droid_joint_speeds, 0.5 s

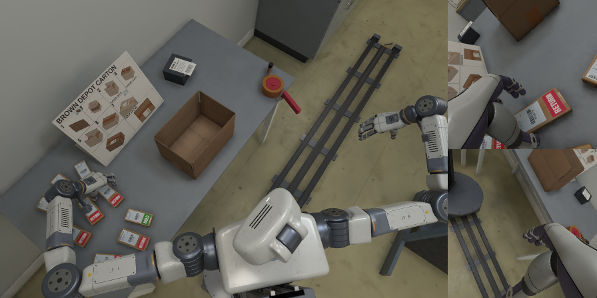R joints 33 95 -19 86 120 -100 -76, 379 -546 234, -4 -17 -98, 23 96 -17, 96, tips 15 -12 123, 21 106 124, 4 107 125, -12 107 122, -28 104 102. L joints 61 98 -78 88 128 -60 -73, 396 557 58, -3 4 -100, -65 76 5, 74, tips 15 -2 125, 24 -89 125, 6 -94 125, -10 -41 66, -22 -39 59. Torso joints 609. Base. Camera 8 160 1227, 39 -10 -92, -17 -98 3

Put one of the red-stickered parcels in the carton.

[0.00, 0.00, -0.01, 0.00, 0.00, 0.00, 0.00, 0.00, 0.000, 0.000, 0.000, 0.000, 0.000, 0.000, 0.000, 0.000, 0.000, 0.000, 0.000, 0.000, 0.000, 0.000, 0.000, -0.07, -0.05, -0.10, -0.05, 0.07, 0.14, -0.12, 0.38, 0.000, -0.007, 0.000, 0.000, 0.016, 0.000, 0.000, 0.016, 0.000, 0.000, 0.000, 0.000, 0.000, 0.000, 0.000, 0.000, 0.000, 0.000, 0.000]
